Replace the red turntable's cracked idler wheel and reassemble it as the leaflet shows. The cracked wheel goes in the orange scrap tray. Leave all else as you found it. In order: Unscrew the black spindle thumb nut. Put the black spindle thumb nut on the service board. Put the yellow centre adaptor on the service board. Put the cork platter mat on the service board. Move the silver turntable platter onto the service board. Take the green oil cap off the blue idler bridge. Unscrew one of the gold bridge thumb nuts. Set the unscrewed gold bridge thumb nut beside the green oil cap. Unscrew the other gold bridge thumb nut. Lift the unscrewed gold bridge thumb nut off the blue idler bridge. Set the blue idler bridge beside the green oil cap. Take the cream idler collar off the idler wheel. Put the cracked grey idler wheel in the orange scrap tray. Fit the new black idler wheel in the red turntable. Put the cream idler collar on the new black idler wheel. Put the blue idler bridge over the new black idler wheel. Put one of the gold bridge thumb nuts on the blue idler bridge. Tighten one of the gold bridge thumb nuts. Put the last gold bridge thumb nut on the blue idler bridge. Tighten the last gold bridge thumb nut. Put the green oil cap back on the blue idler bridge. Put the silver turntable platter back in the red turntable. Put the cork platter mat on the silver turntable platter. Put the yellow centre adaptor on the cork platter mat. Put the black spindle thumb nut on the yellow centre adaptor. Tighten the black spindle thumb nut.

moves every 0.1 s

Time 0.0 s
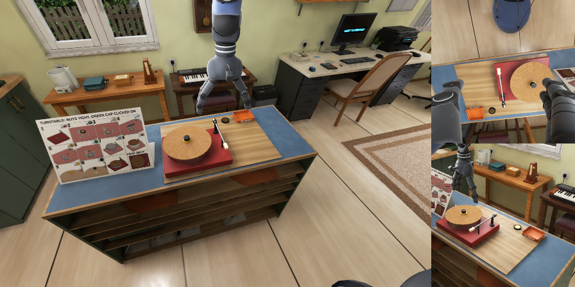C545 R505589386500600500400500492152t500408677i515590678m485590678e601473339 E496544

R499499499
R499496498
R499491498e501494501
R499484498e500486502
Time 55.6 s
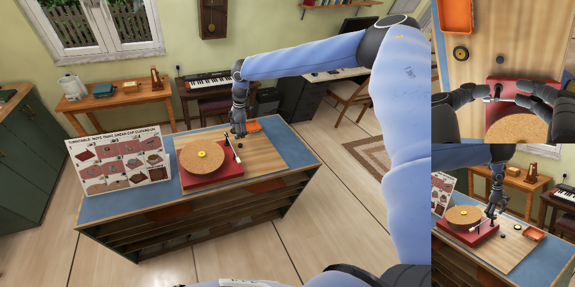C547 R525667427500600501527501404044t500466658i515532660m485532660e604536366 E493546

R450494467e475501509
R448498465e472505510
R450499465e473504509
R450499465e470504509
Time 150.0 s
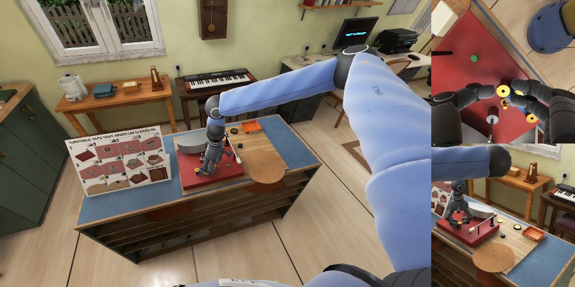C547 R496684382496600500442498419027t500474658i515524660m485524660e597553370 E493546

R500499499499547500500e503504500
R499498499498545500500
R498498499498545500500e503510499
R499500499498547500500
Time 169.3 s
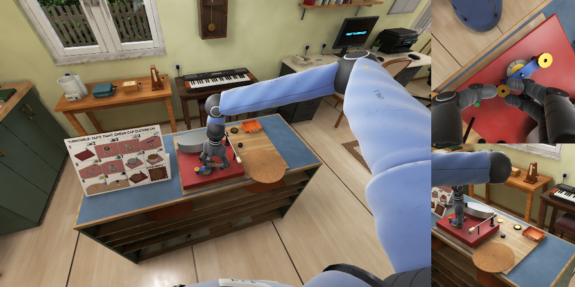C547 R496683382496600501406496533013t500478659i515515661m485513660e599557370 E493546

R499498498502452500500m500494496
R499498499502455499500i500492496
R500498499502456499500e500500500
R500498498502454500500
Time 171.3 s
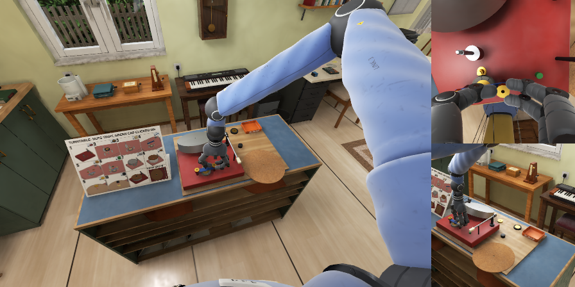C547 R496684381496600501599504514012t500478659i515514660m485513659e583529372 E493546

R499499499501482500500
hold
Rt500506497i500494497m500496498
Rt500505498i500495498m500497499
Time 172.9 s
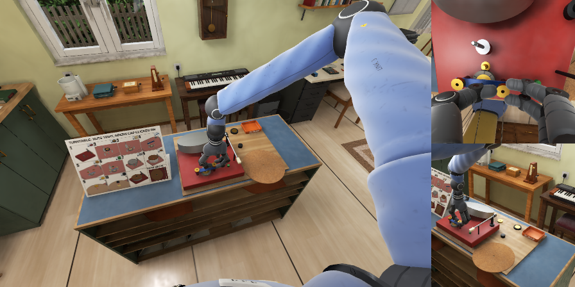C547 R496682381496600501596504527013t500478659i515514660m485513660e587531371 E493546

R508492496499527499500
R510496496499538499500t500506497m500496498
R511499495499544499500t500507497i500494497m500495498
R511499495499545499500t500508496i500493496
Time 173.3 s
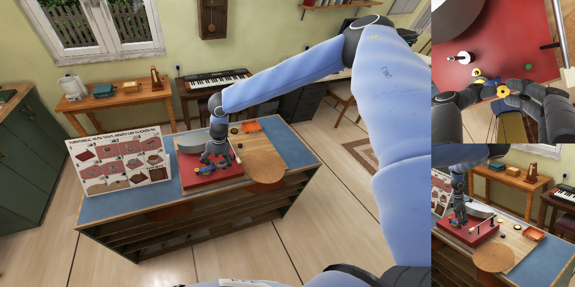C547 R500680380497600501597503478013t500478659i515514660m485513660e595538370 E493546

R511499495499545499500e513511497
R511500495499544499500m500494497e511510497
R510500496499545499500i500493497e510512497
R509504496499543499500
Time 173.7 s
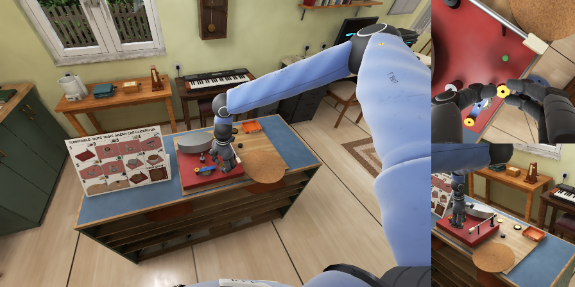C547 R505680379499600500563501423012t500478658i515514660m485513660e601542369 E493546

R505518497500535499500
R504532497500525499500
R501528499500514499500
R500516499
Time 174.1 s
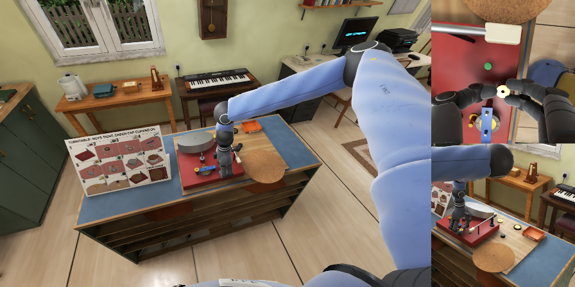C547 R507690378500600500528500404012t500478658i515514660m485513660e601552369 E493546

R499506499
Rt500505498i500495498m500496499
hold
Rm500496498
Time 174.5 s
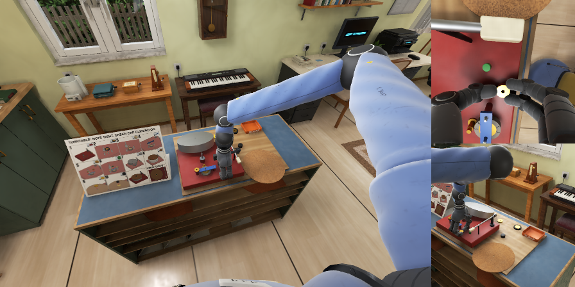C547 R507692378500600500528500404013t500478659i515514660m485513660e601553369 E493546

Rt500504498i500496498m500497498
Rt500501499i500499499m500499499
Rt500499500i500501500m500501500
Rt500498500i500502500m500502500
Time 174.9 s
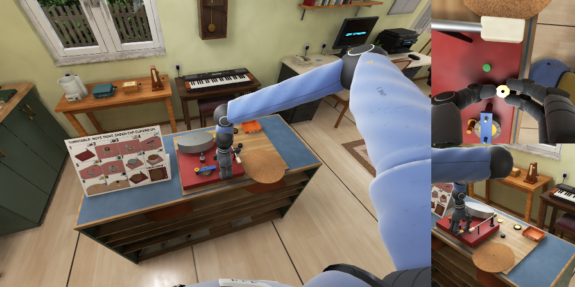C547 R507692378500600500528500404015t500477659i515515661m485514660e601553369 E493546

Rt500497500i500503500m500503500
Rt500496500i500504500m500504500
Rt500492500i500511500m500513500
Rt500496500i500509500m500511500
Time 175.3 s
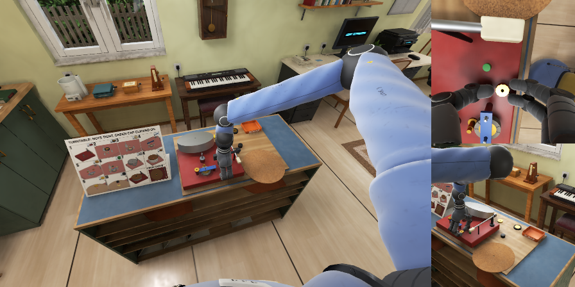C547 R507692378500600500528500404030t500470659i515523661m485522660e601553369 E493546

Rt500499500m500507500
Rt500502500
hold
hold
R499497498
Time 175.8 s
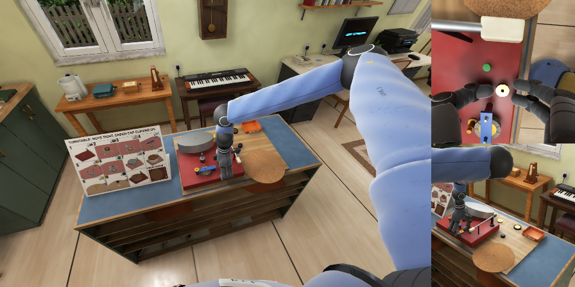C547 R507692378500600500528500404032t500472659i515527661m485526660e601553369 E493546

R499488498e502493499
R498479499500502500500e502485499
R496474499500515500500
R494475499500530500500
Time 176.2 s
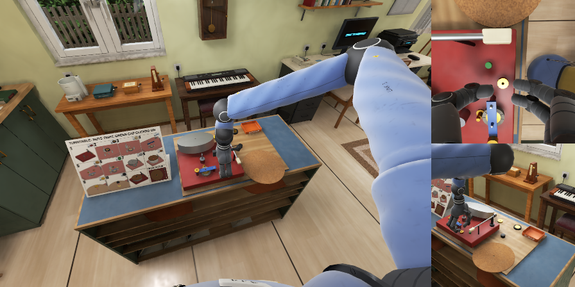C547 R506685378500600500514500401032t500472659i515527661m485526660e602549369 E493546

R490481498500539500500
R488484498500542500500e496504501
R485490497500543500500e490504503
R483494497500544500500
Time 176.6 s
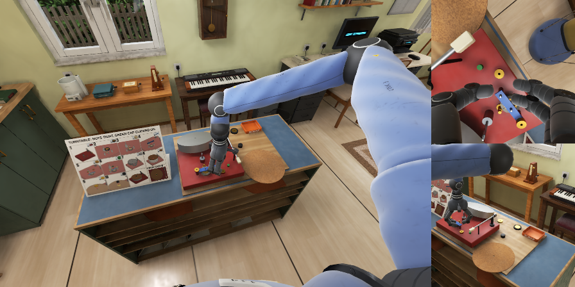C547 R502679378499600500461500408032t500472659i515527661m485526660e600549369 E493546

R481496498500544500500
R481498497500543500500
R481497497500543500500
R481498497500544500500e486509505
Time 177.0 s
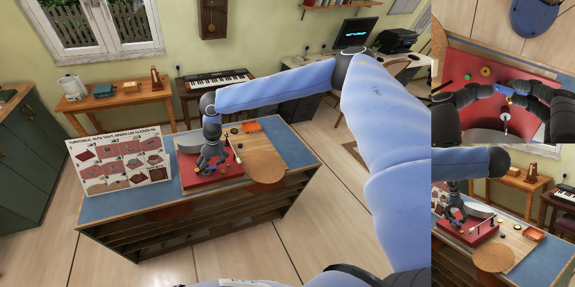C547 R494678377500600500410499457032t500472659i515527661m485526660e596555371 E493546

R481498497500543500500
R481497497500543500500
R482497497501543500500
R481497497501544500500
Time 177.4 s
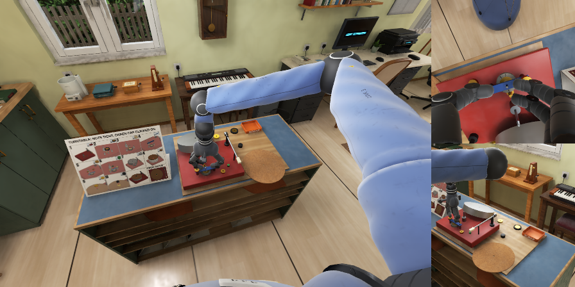C547 R486677376500600500402500519032t500472659i515527661m485526660e589558373 E493546

R481498497500544500500
R481497498500543500500
R481498497500543500500
R481497497501542500500e474464506
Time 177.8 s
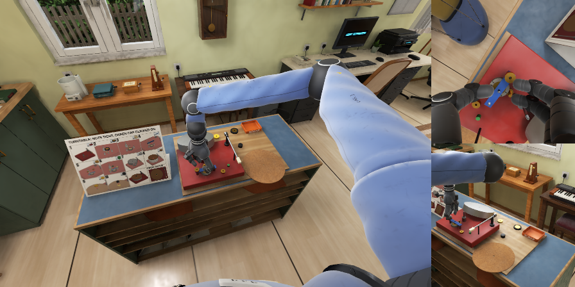C547 R479677375500600499432500574032t500472659i515527661m485526660e583564374 E493546

R483498497501537500500
R486496499501531500500
R493500497500519501500
Re494480500
